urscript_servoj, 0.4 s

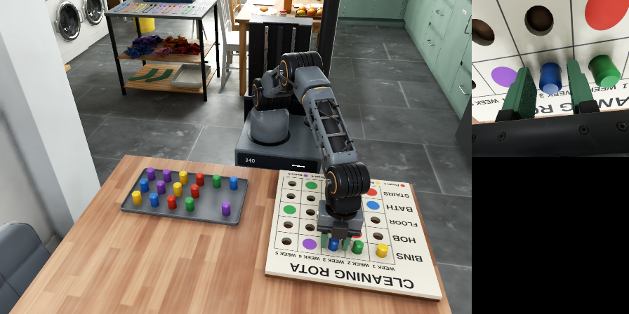R joints -24 47 68 0 65 22, 586 229 980, 0 0 -100, -3 100 0, 38. Torso joints 525. Base. Camera 1215 131 1665, -79 -18 -59, -21 98 -1
servoj([-0.4113, 0.8184, 1.1856, -0.0020, 1.1399, 0.3816])
rq_move(153)
set_torso([0.525])
set_base([0.000, 0.000, 0.0000])

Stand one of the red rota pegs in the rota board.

servoj([-0.3528, 0.6666, 1.3085, -0.0020, 1.1675, 0.3230])
set_base([0.000, 0.000, -0.0001])
